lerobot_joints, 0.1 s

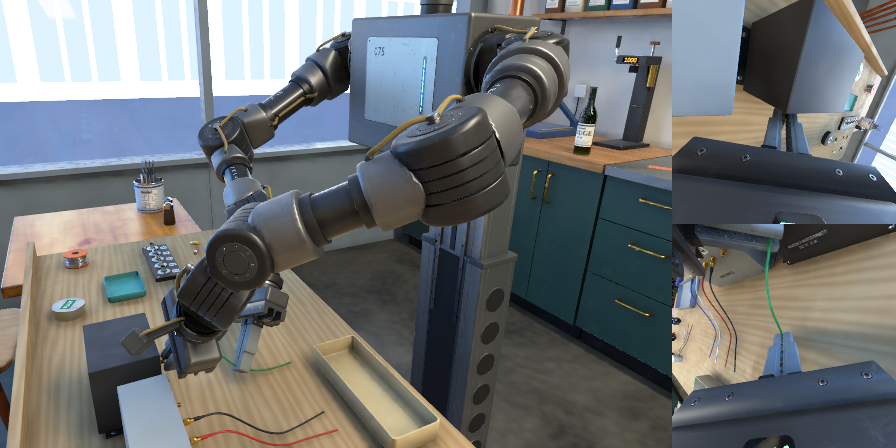R joints 63 2 -108 82 -12 -40 -51, 530 153 25, 51 55 -66, 31 -83 -46, 1. L joints 77 32 -106 74 -31 16 -42, 637 153 73, 18 -61 -77, -3 -79 61, 7. Torso joints 844. Base. Camera 758 802 512, -49 -80 -34, -86 52 2
{"right_j1.pos": 62.9, "right_j2.pos": 1.5, "right_j3.pos": -108.2, "right_j4.pos": 82.2, "right_j5.pos": -12.3, "right_j6.pos": -40.0, "right_j7.pos": -50.9, "right_grip.pos": 1, "left_j1.pos": 77.4, "left_j2.pos": 32.0, "left_j3.pos": -106.0, "left_j4.pos": 73.5, "left_j5.pos": -30.8, "left_j6.pos": 15.8, "left_j7.pos": -42.4, "left_grip.pos": 7, "t1.pos": 844.1, "forward.pos": 0.0, "left.pos": 0.0, "turn_left.pos": 0.0}

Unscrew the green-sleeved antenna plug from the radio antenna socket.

{"right_j1.pos": 62.9, "right_j2.pos": 1.7, "right_j3.pos": -108.2, "right_j4.pos": 82.5, "right_j5.pos": -12.1, "right_j6.pos": -40.2, "right_j7.pos": -50.9, "right_grip.pos": 0, "left_j1.pos": 71.6, "left_j2.pos": 34.3, "left_j3.pos": -101.9, "left_j4.pos": 69.9, "left_j5.pos": -24.0, "left_j6.pos": 25.5, "left_j7.pos": -44.1, "left_grip.pos": 0, "t1.pos": 844.2, "forward.pos": 0.0, "left.pos": 0.0, "turn_left.pos": 0.0}
